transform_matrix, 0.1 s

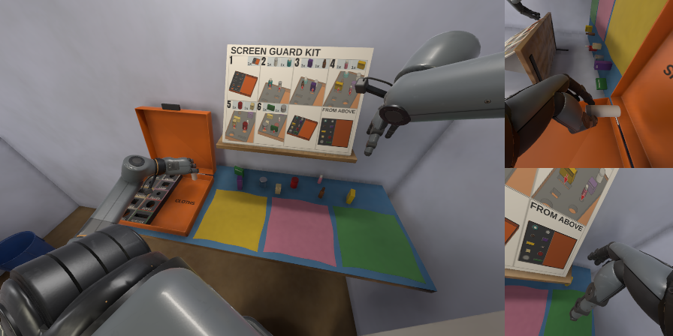R 629 4 377, 0 0 -100, 100 0 0, 96, tips 17 -13 122, 29 106 123, 6 107 125, -18 107 121. L 418 585 125, 67 34 -67, -56 81 -15, 8, tips 16 -30 123, 25 -64 125, 6 -45 63, -14 -43 56. Base. Head 35 42. Camera 119 48 629, 61 43 -67, 57 -82 0
right matrix: 0.000 1.000 0.000 0.629 1.000 0.000 0.000 0.004 0.000 0.000 -1.000 0.377; gripper: 0.096; thumb: 0.017 -0.013 0.122; index: 0.029 0.106 0.123; middle: 0.006 0.107 0.125; ring: -0.018 0.107 0.121
left matrix: -0.489 -0.563 0.666 0.418 -0.476 0.812 0.337 0.585 -0.731 -0.153 -0.665 0.125; gripper: 0.008; thumb: 0.016 -0.030 0.123; index: 0.025 -0.064 0.125; middle: 0.006 -0.045 0.063; ring: -0.014 -0.043 0.056
base: 0.000 0.000 0.000
head: 0.610 0.733

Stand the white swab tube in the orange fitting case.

right matrix: 0.000 1.000 0.001 0.629 1.000 0.000 0.000 0.005 0.000 0.001 -1.000 0.377
left matrix: -0.459 -0.612 0.644 0.403 -0.506 0.776 0.377 0.615 -0.731 -0.153 -0.665 0.125; gripper: 0.000; thumb: 0.019 -0.037 0.121; index: 0.024 -0.056 0.123; ring: -0.013 -0.043 0.056
